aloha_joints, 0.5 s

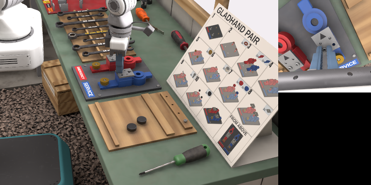R joints 42 25 116 1 38 155, 406 -312 66, 1 0 -100, -31 -95 0, 9. Torso joints 500. Base. Camera 193 -1447 775, 20 80 -57, 98 -20 5
[0.737, 0.440, 2.032, 0.009, 0.659, 2.712, 0.08, 0.500, 0.000, 0.000, 0.000]

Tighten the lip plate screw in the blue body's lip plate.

[0.738, 0.442, 2.029, 0.011, 0.665, 2.605, 0.22, 0.500, 0.000, 0.000, 0.000]
